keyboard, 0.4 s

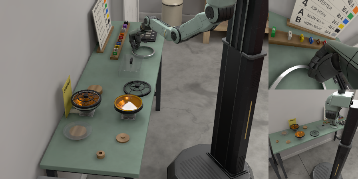R -4 1379 2640, 0 100 1, -70 0 71, 6, tips 19 41 148, 27 66 150, 5 67 150, -16 62 146. Base. Camera 1404, 0 55 84, 100 1 0

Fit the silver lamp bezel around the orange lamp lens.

> r7 s1 x6 thumb 0 4 -1 index 0 -3 -1 middle 0 -2 0
